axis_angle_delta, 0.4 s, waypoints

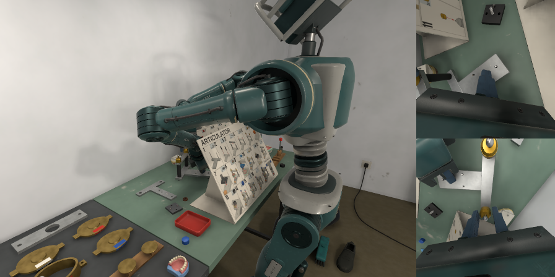R 542 -26 106, 0 -1 -100, 78 62 -1, 30. L 429 -5 33, 19 -51 -84, -82 39 -42, 0. Base. Camera -141 768 510, 54 -78 -32, -82 -57 -1

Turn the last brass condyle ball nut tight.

right position: 0.0 0.0 0.0; rotation: 0.00 0.02 1.00 48.1
left position: 0.0 0.0 -0.8; rotation: 0.67 0.74 0.09 0.4
base: 0.0 0.0 0.0
